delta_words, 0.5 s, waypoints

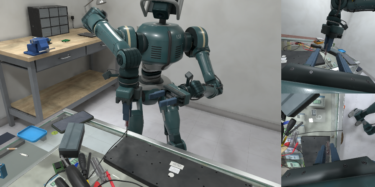R -24 410 663, 0 100 1, 26 -1 97, 16. L 83 379 733, -83 0 -55, -55 -1 83, 55. Camera 530, 2 44 90, 100 -6 0

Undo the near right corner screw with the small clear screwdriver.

R down 3 ccw 6 close 16 L right 0
